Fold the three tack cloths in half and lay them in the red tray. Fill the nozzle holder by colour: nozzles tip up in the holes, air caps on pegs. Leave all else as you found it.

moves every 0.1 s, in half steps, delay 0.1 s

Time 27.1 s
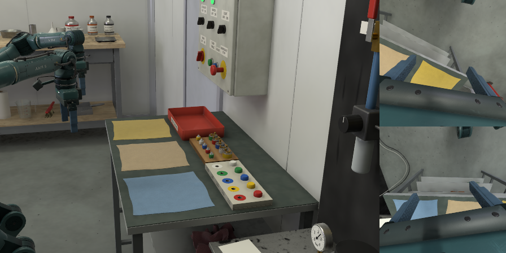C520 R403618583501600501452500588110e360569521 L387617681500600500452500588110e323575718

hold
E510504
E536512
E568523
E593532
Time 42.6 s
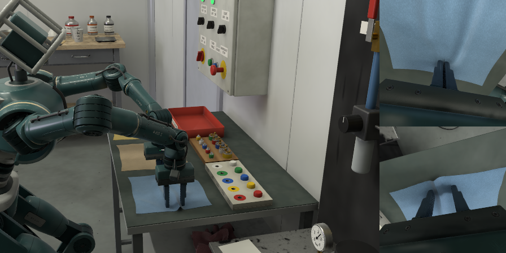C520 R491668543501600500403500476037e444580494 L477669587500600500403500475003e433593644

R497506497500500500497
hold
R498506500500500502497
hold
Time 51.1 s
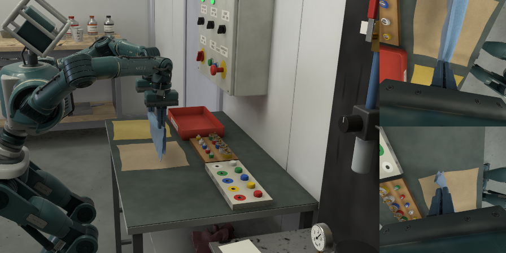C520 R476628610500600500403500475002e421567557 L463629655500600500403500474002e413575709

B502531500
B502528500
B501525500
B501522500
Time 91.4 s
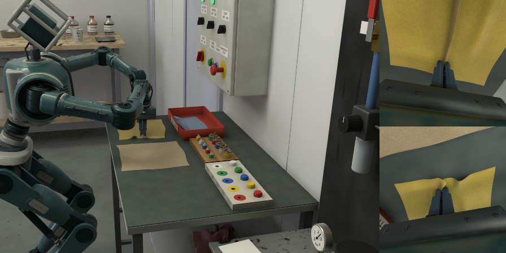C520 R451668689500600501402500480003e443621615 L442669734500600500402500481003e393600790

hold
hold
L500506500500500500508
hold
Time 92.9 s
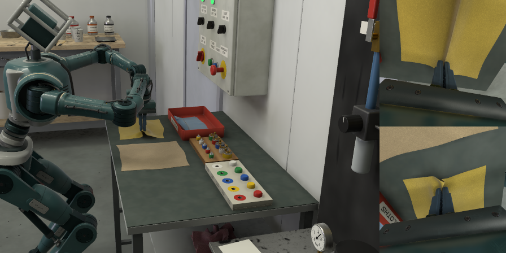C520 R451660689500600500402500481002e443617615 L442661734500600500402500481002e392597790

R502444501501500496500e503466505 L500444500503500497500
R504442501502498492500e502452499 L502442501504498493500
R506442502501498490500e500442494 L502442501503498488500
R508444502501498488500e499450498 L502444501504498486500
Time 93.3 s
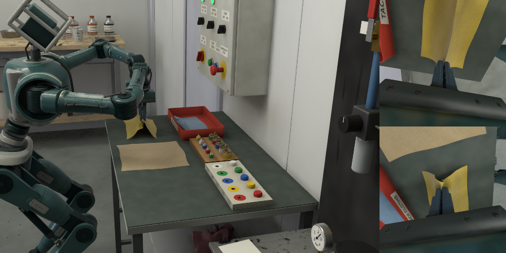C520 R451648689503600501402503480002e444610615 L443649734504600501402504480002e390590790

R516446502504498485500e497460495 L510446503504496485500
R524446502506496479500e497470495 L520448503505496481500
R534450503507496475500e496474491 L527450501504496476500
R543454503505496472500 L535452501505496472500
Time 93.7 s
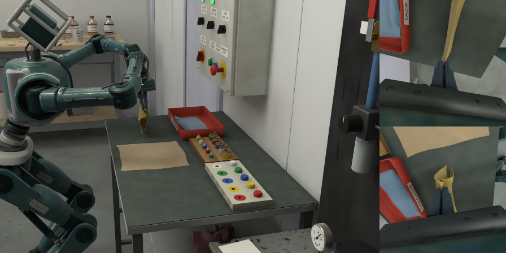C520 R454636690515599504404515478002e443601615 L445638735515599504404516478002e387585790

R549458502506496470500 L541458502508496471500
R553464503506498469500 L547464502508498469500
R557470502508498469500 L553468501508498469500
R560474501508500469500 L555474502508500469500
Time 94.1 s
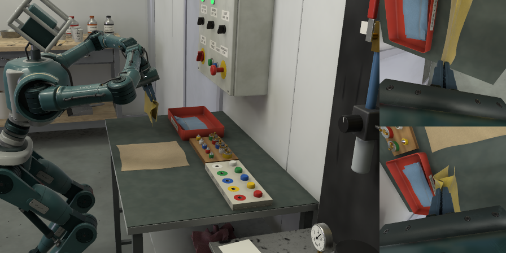C520 R464627690535593509410536477002e442596613 L453628735535593509410537477002e387581789

R560478501508500469500 L560478501508500469500
R559480503508500469500 L561480503508500469500
R561484503508500471500 L563484504508500471500
R563490504507500473500 L563490506507500473500
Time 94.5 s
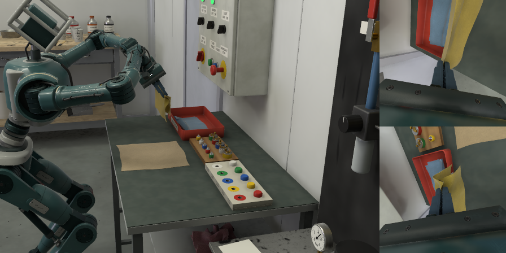C520 R477622691555582514420557480002e442595610 L466623735555582514420557480002e389580786

R563496506507500475500 L562494508507500475500
R560498509507500475500 L562496510507500475500
R560500509506500477500 L560500509504500476500e513508489
R560502509506500479500 L559502511504500478500
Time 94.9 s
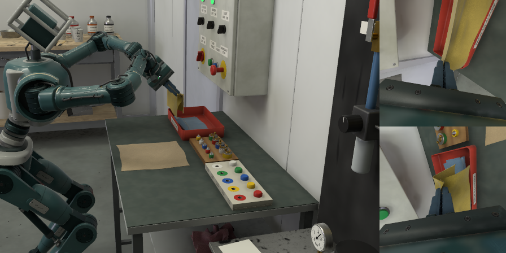C520 R490620692569570518432571483002e442598609 L479621737569570518432572483002e392582784

R559504511505500481500 L559502511505500481500
R559506513505500483500 L559506511505500483500
R557510513504500486500 L557510513504500486500
R555514512503500488500 L554512514503500488500
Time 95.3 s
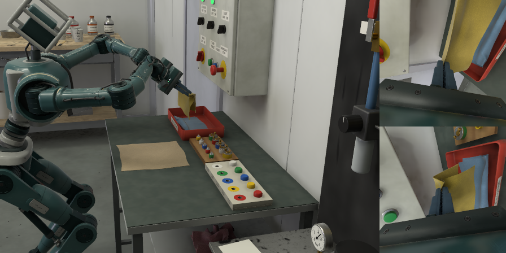C520 R502621694577560520442580485002e443601611 L490622739578560520442580485002e396584781

R552516514503500490500 L554516514503500490500
R552518514503500490500 L554518514503500490500
R552520515503500490500 L552520515503500490500
R550520513503500488500 L550520515503500488500
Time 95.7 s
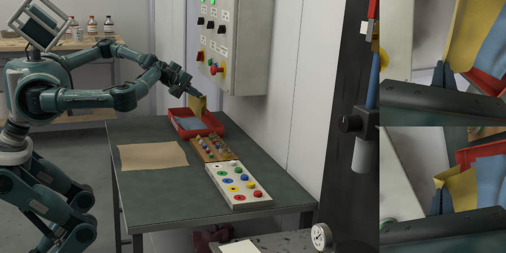C520 R515624697582553521449585487002e444605616 L503625742582552521449585487002e400589778

R545520512503500490500 L546520512503500488500
R539520510503500490500 L539520508503500490500
R531518508502500492500 L531518508502500492500
R523516506502500494500 L525514507502500494500
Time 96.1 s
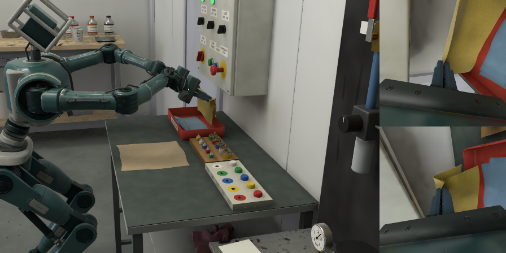C520 R525629700586546522455589489002e444609621 L513630744586546522456589489002e404595774

R517512505502500494500 L519512507501500496500
R514510504 L512508503501500496500
L506504502
R502500501
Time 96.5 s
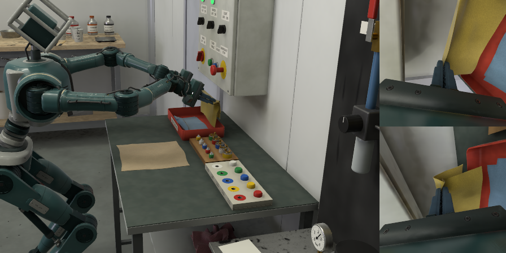C520 R529632701588543522458590489002e444611623 L517632745588543523459590490002e406598772

hold
hold
hold
hold
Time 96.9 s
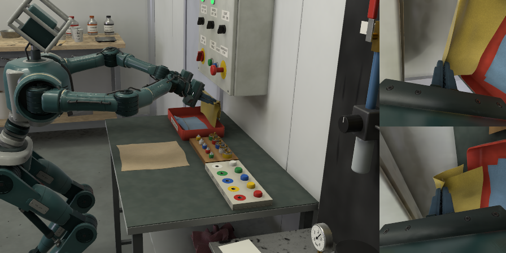C520 R529632701588543522458590489002e444611623 L518632745588542523459591490002e406598772

hold
hold
hold
hold
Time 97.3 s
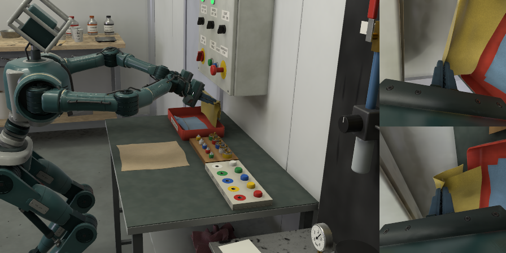C520 R529632701588543522458590489002e444611623 L518633745588542523459591490002e406598772

hold
hold
hold
hold
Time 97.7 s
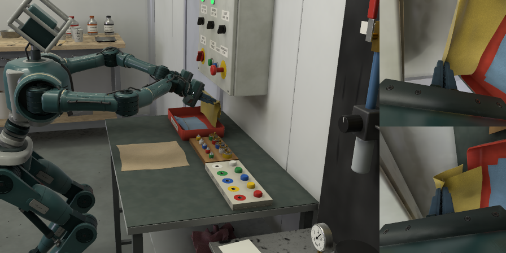C520 R529632701588543522458590489002e444611623 L518632746588542523459591490002e406598772

hold
hold
hold
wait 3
R500508500499500502500 L502510501498500501500
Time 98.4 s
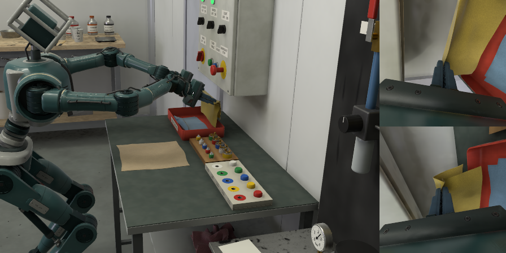C520 R529632701588543522458590489002e444611623 L518632746588542523459591490002e406598772

R500518500498500506500 L502518501497500505500
R498530499497500512500 L498530499497500512500
R492536498496500515500 L492534498497500518500e504496491
R485536496495500519500 L483538495495500519500
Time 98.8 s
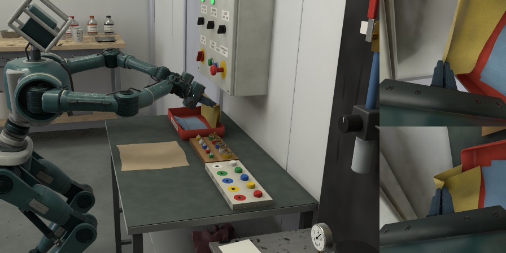C520 R529636701585548521453588488002e444612624 L517637746585548522454588488002e406599771

R477534494494500523500 L477532494494500521500
R471532492494500523500 L471534492494500523500
R469530492494500521500 L471530492494500523500
R469530492494500521500e500494494 L469530492494500521500
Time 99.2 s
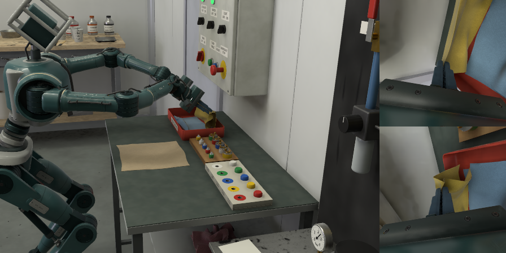C520 R524643700576562520440579485002e444612624 L512644744576561520440579485002e406598771

R469528492494500521500 L469528492494500521500
R470526490495500519500 L469526492495500519500
R469526492495500519500 L469526492495500519500
R469528492495500519500 L467528491495500519500
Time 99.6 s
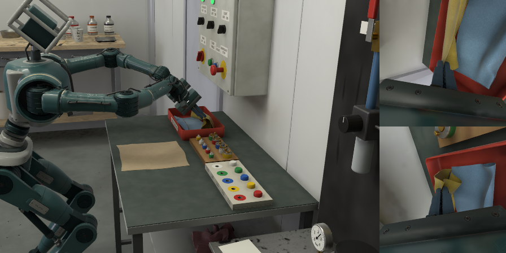C520 R517649698566573517429568482002e444612623 L506650742567573517430569482002e406599772

R469526492495500519500 L469528492495500519500
R468526490495500519500 L469526492495500519500
R467526491495500519500 L467526491495500519500
R467528491494500521500 L467528491495500519500
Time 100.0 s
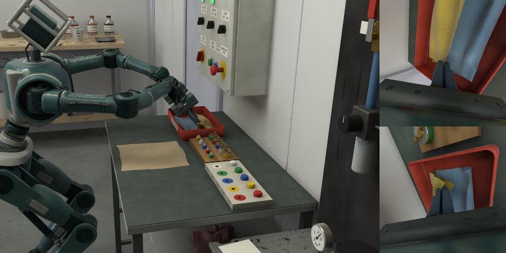C520 R510655696555582514421557479002e444613622 L499656741556582514421557479002e405600773

R469526492494500521500 L469526492495500519500
R475520493495500517500 L475520493495500517500
R481514495497500512500 L481514495496500514500
R488508497 L488508497
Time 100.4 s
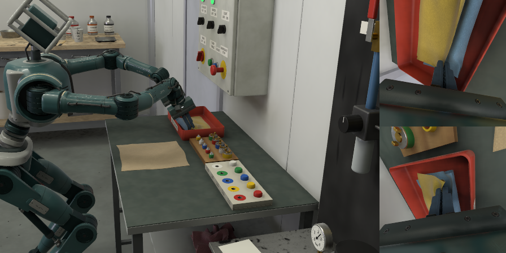C520 R504660695544589512414545478002e444614622 L493661739544589511414546477002e405601773

hold
hold
hold
R500500500499500502518 L500500500500500500518
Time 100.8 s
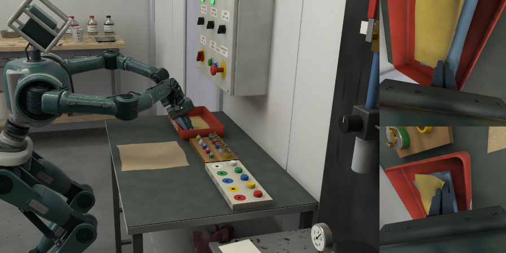C520 R503661694542590511413544478002e444615622 L492662739543590511413544477002e405602773

hold
hold
hold
hold
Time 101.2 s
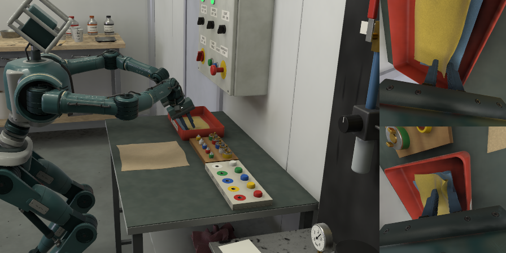C520 R503661694542590511413543477020e444615623 L492662739543590511413544477020e405602773

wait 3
R500496500 L500496500
R500490500 L500490500499500502500
R500480500499500502500 L500480500
R498472499 L498472499499500504500
R496464499499500504500 L494466498498500506500
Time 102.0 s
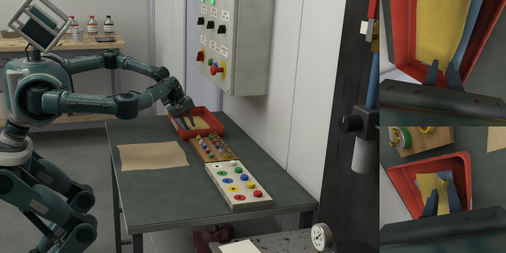C520 R503658694541590511412543477020e444614623 L492660739542590511413543477020e405601773

R490460497498500508500 L488460497498500508500
R486454496497500510500 L485454496498500508500
R483452495497502510500 L483452495497500510500
R483458495497500510500e500470506 L483458495497500510500
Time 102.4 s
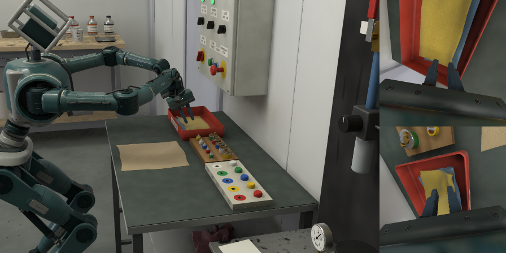C520 R501650694537592510411538477020e444609624 L490651738538592509411539477020e405597773

R485466496498500508500 L485464496497502510500
R488472497496500507500 L486474496500500508500
R490480497498500506500 L490480497500500506500
R494486498499500504500 L494488498
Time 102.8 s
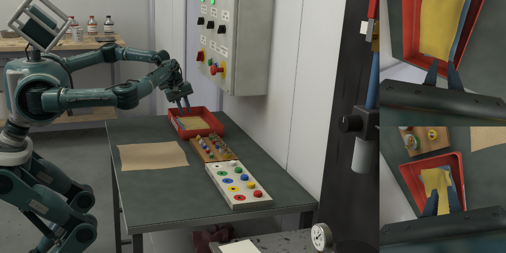C520 R498642693531595508408532476020e444604625 L487643738532595508408533477020e404593772

hold
hold
L500500500
hold
R495500497499500502530 L495498495499500502530
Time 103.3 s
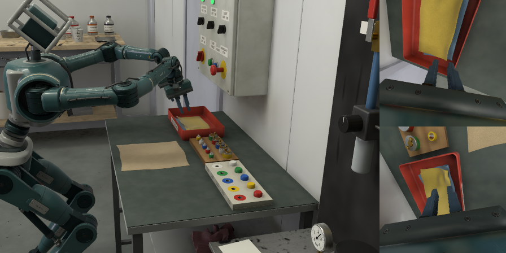C520 R497640693530595508408531476020e444603625 L486642737530595508408531477020e404592772

R487498488 L487498488499500504500e498490499
R475496475498500506500 L475496475498500506500
R466494464498502508500 L465494466498500508500
R457494452497502512500 L456494454497500510500
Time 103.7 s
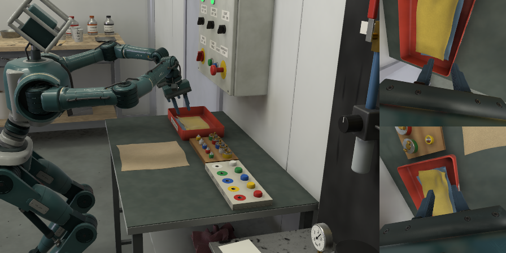C520 R494640690528596507407529476042e444603622 L483641735528596507407529476043e404590771

R450492439496500514500 L450492439496502514500
R450496429496500514500 L450496429496502514500
R454504424498502514500 L456504424496500514500
R460512422498502514500 L462512422497500512500
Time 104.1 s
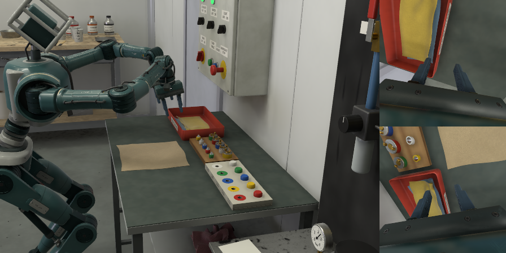C520 R484639678520598505405520476050e443604609 L473640723520598505405520476050e405589769

R465516419496500514500 L467516419497502512500
R470516416497500512500e473506427 L470516416497502512500
R472514416497500512500 L474514417497500510500
R474514415497502510500 L476514415497500510500
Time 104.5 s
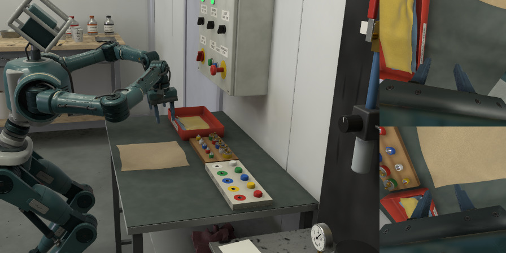C520 R477641661511599503403512477050e438607594 L466643705511599503403512477050e409589760

R478516416497502510500 L480516416497502510500
R485514415498500508500 L485514415498502508500
R487512414498500508500 L487512414498500506500
R490510413496500507500 L491510413498500506500
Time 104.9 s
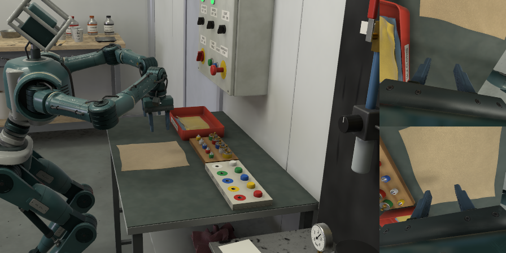C520 R472645643505600502403505477050e431608580 L461646687505600501403505477050e413591747

R491510413497502505500 L495510414
R496510420499502504500 L498510419499502504500
R499508432499500504500 L501508432
R501506447 L501506447498500501500
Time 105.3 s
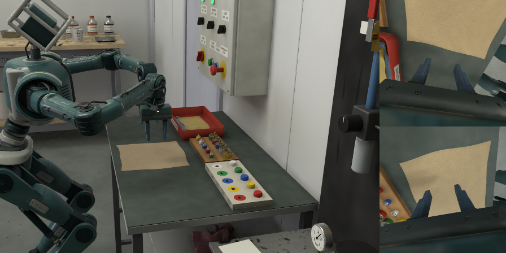C520 R471647625501600500402501478050e422609569 L460648669501600501403501478050e414593729

R502504459 L504504460
R502502476 L503502474
R501502490
hold
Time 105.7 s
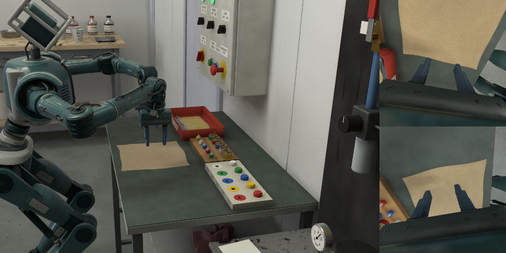C520 R471648615500600500403500477050e417610565 L460649660500600500403500478050e413595719

R500500500
hold
R500502500 L500502500
R502508501 L500508500
R500514500 L500514500
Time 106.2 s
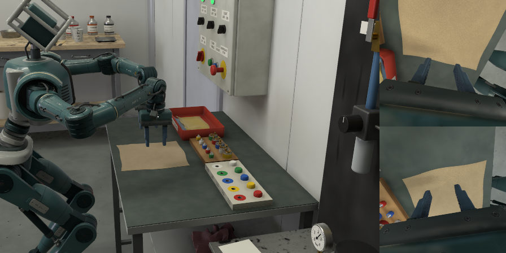C520 R471648615500600500403500478050e417610565 L460649660500600500403500478050e413595719

R500520500 L500520500
R500526500 L500526500
R500532500 L499532502
R500538500 L499538502
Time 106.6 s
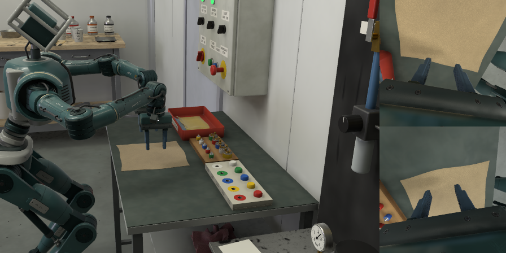C520 R471652615500600500403500478050e417611565 L460653660500600500403500478050e413597719

R498544499 L500544500
R498544499 L500546500
R500540500 L500542500
R500534500 L500536500
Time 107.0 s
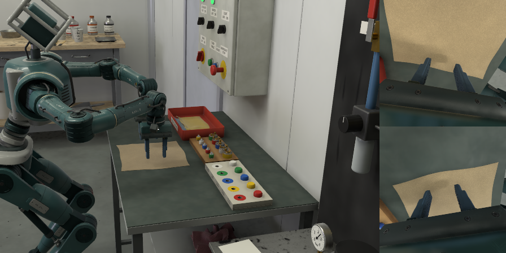C520 R471661615500600500403500478050e416613565 L460662660500600500403500478050e414602719

R500528500 L500528500
R500520500 L500522500
R500516500 L500516500
R500510500 L500510500
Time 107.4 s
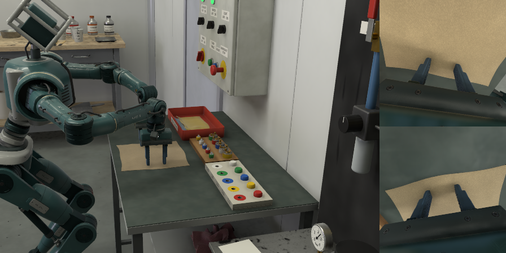C520 R471667615500600500403500478050e416615564 L460668660500600500403500478050e414605719

L500506500
hold
hold
R500506500501500502497 L500506500500500500497
Re502496501 L500506500500500500508
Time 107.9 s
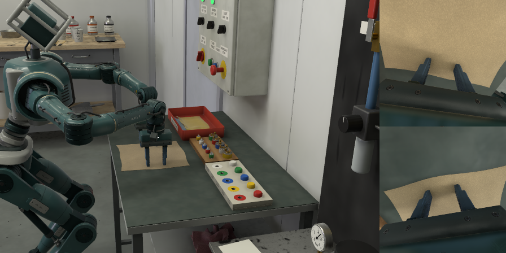C520 R471668615501600500403500478050e416615564 L460669660501600500403500478050e414606719

R498506499499500502497 L500506500500500500497
hold
R498506499499500502497
L502506501500500500497
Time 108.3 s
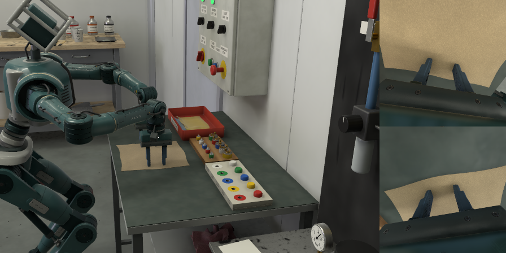C520 R471668615501600500403501478043e416614564 L460669660500600500403500478046e414606719

R498506499499500502497
L502506501500500500497
R498506499499500502497
L500506500500500500497
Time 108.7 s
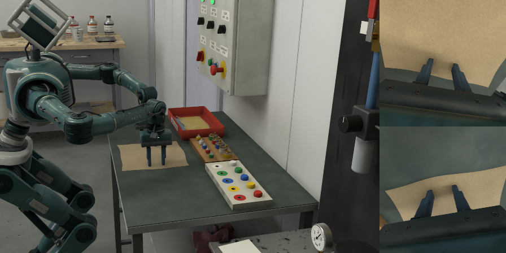C520 R471668615501600500402501478038e416614564 L460669660500600500403500478041e414606719

R498506499499500502497
L500506500500500500497
R498506499499500502497
L502506501500500500497
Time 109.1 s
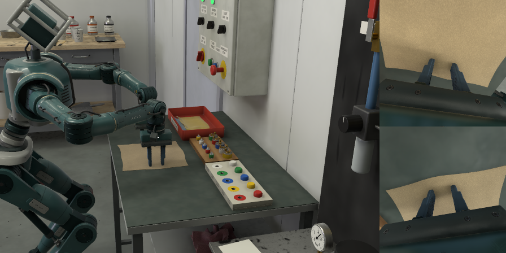C520 R471668615501600500402501478033e416614564 L460669660501600500403500478036e414606719

R498506499499500502497
L502506501500500500497
R498506499499500502497
L500506500500500500497
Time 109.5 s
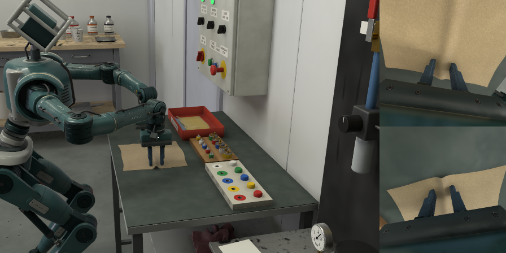C520 R471668615501600500402501478028e416614564 L460669660500600500403500478031e414606719

R498506499499500502497
L502506501500500500497
R498506499499500502497
L502506501500500500497
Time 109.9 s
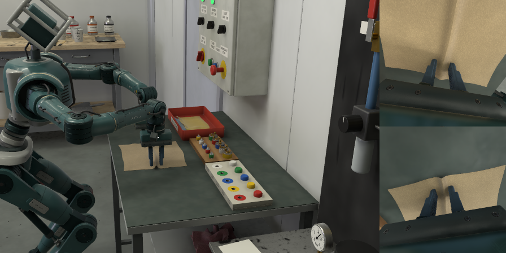C520 R471668615501600500402501478023e416614564 L460669660500600500403500478026e414606719

R498506499501500502497
L500506500500500500497
R498506499499500502497
L500506500500500500497
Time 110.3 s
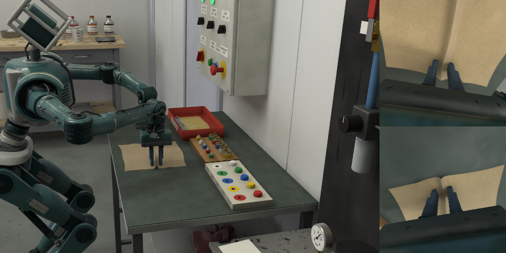C520 R471668615500600501402500478018e416614564 L460669660501600500403501478022e414606719

R498506499499500502497
L502506501500500500497
R498506499499500502497
L500506500499500502497
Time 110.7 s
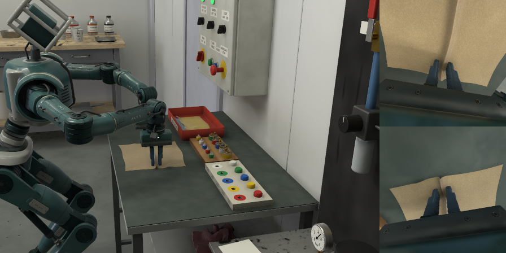C520 R471668615500600500402500478013e416614564 L460669660501600500403501478017e414606719

R498506499499500502497
L500506500502500501497
R499506498499500502497
L500506500500500500497
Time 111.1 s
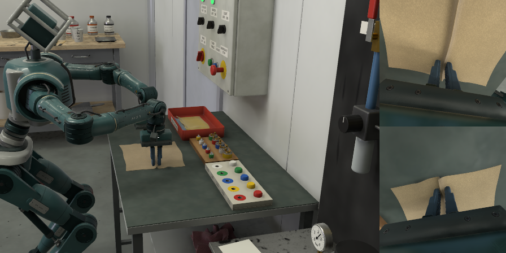C520 R471668615500600500402500478007e416614564 L460669660500600500403500478012e414606719

R500506500499500502497
L500506500500500500497
hold
hold
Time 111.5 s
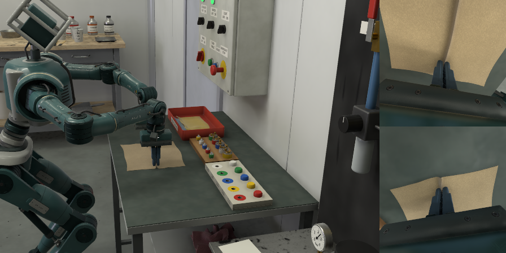C520 R471668615500600500402499478002e416614564 L460669660501600500403501478003e414606719

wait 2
R502500501 L500500500499500502497
R502492501 L500492500
R502480501 L500480500
R500468500 L500468500500500500505
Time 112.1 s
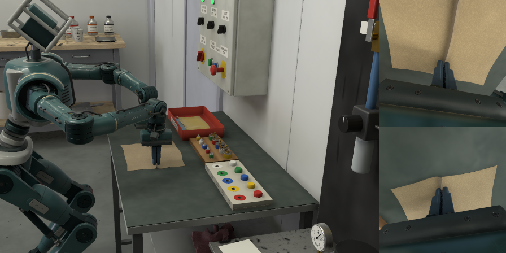C520 R471667615499600500402499478002e416614565 L460668660500600500403500478002e414606719

R500460500 L500458500
R500454500 L500454500
R502446501501500498500 L501446502501500498500
R503438503 L501438502
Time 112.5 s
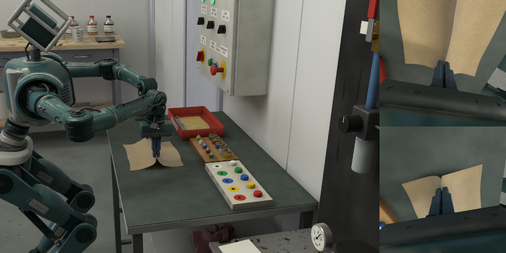C520 R471657615500600500402500478002e416612565 L460659660500600500403500478002e414601719

R503436505501498496500 L501434504501500496500
R504436509502498494500 L502436509502498492500
R506438516503498490500 L504438517503498490500
R508442525503498488500 L504442524503498490500
